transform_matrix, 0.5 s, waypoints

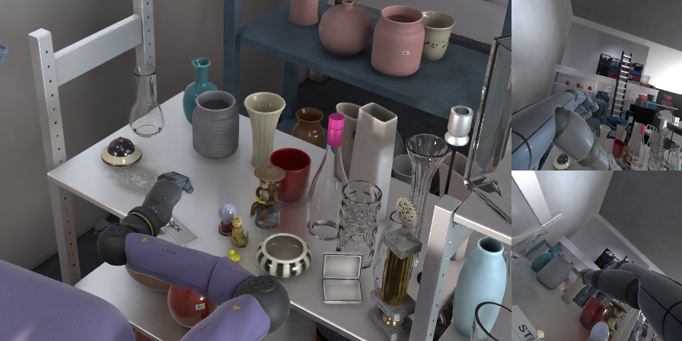R 558 -45 90, 79 -12 -60, 60 -6 80, 0, tips 57 59 88, 26 60 111, 7 60 111. L 367 206 384, 29 -86 -43, -92 -13 -37, 83, tips 17 11 104, 26 -92 107, 7 -92 107. Camera -576 -705 1088, 75 33 -58, 42 -91 3
right matrix: 0.130 0.597 0.792 0.558 0.991 -0.060 -0.117 -0.045 -0.022 0.800 -0.599 0.090; gripper: 0.000; thumb: 0.057 0.059 0.088; index: 0.026 0.060 0.111; middle: 0.007 0.060 0.111
left matrix: -0.266 -0.919 0.291 0.367 -0.501 -0.126 -0.856 0.206 0.823 -0.374 -0.427 0.384; gripper: 0.083; thumb: 0.017 0.011 0.104; index: 0.026 -0.092 0.107; middle: 0.007 -0.092 0.107

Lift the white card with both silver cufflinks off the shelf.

right matrix: 0.130 0.597 0.792 0.558 0.991 -0.060 -0.117 -0.045 -0.022 0.800 -0.600 0.090; gripper: 0.083; thumb: 0.019 -0.011 0.104; index: 0.026 0.092 0.107; middle: 0.007 0.092 0.106
left matrix: -0.267 -0.918 0.292 0.367 -0.502 -0.126 -0.856 0.206 0.823 -0.375 -0.427 0.384
